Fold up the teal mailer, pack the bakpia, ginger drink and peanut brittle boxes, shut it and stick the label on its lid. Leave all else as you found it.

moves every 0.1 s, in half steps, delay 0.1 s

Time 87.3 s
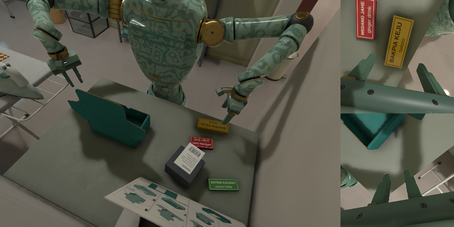C552 R406647398516598493422509439029e367588468 L571661375486599503519500598086e625577421

L500498500
hold
hold
L482530504498500495497
L470560507498498490496
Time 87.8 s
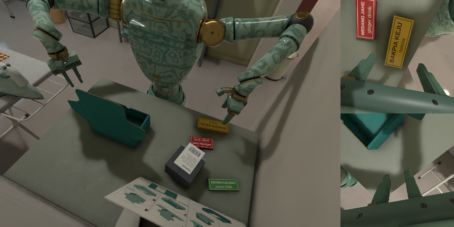C552 R406647398516598493422509439029e367588468 L569663376488599502518500598083e625579419

L475576505500498491500
L486578502499500497497
L494568504
L495552504498500499497
L495542502
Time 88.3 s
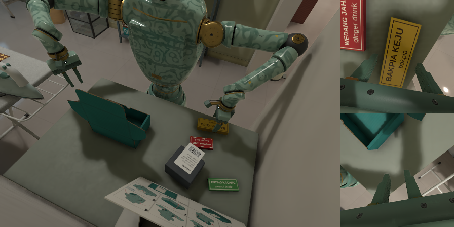C552 R406647398516598493422509439029e367588468 L565682376491600501518500598076e625594409

L497536501500500500500
L499522502
hold
hold
L500498500500500500497
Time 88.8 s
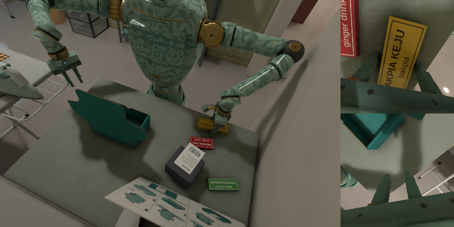C552 R406647398516598493422509439029e367588468 L565687377491600501518500598076e624597408

L500498500500500500496
hold
L500500500500500500497
hold
L502500501500500500497
